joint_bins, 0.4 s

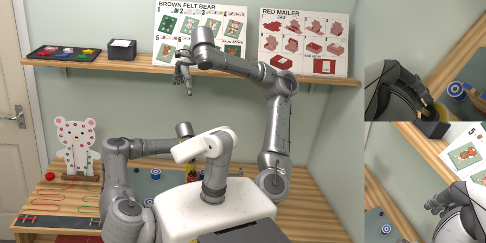R joints 123 59 -62 108 99 -102 78, 533 -92 632, 0 0 -100, 100 0 0, 104, tips 9 -10 133, 25 112 135, 7 113 135, -11 113 131. L joints 88 14 -80 85 56 -58 57, 654 -228 196, 1 -1 -100, -75 66 -2, 29, tips 15 -28 134, 26 -73 135, 7 -73 135, -11 -46 63. Torso joints 705. Base. Camera -502 352 1058, 81 -36 -46, -37 -93 7

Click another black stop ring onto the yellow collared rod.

128 128 128 128 128 128 128 255 128 128 128 128 128 128 128 128 128 128 128 128 131 129 131 130 132 125 127 51 129 123 128 128 131 128 128 131 128 128 130 133 128 128 128 128
